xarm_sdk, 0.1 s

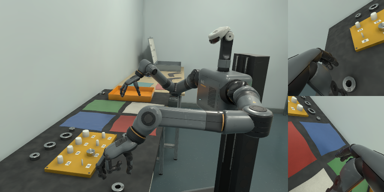R 503 -348 126, 0 0 -100, 100 0 0, 96, tips 17 -13 122, 29 106 124, 6 107 125, -18 107 121. L 678 415 82, 1 0 -100, -100 0 -1, 65, tips 16 -6 124, 27 -87 125, 6 -88 125, -13 -40 67. Base. Camera 731 1030 523, -22 -94 -28, -98 22 2
right.set_servo_cartesian([503.1, -348.0, 126.1, -180.0, 0.0, 90.0])
right.set_gripper_position(850)
right.move_thumb(16.8, -12.7, 121.9)
right.move_index(29.1, 105.9, 123.5)
right.move_middle(5.6, 107.0, 124.6)
right.move_ring(-18.0, 106.8, 121.1)
left.set_servo_cartesian([678.0, 415.0, 81.5, -179.6, 0.0, -90.2])
left.set_gripper_position(577)
left.move_thumb(16.4, -6.0, 123.7)
left.move_index(27.2, -87.3, 125.2)
left.move_middle(5.6, -88.0, 124.5)
left.move_ring(-13.1, -40.1, 66.6)
base.move(0.0, 0.0, 0.0)

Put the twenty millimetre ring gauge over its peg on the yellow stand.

right.set_servo_cartesian([503.0, -348.2, 126.3, -180.0, 0.0, 90.0])
left.set_servo_cartesian([677.6, 414.2, 69.4, -179.6, 0.0, -89.7])
left.set_gripper_position(566)
left.move_thumb(16.5, -6.6, 123.7)
left.move_index(27.2, -86.3, 125.2)
left.move_middle(5.6, -86.0, 124.5)
left.move_ring(-13.2, -40.1, 66.7)
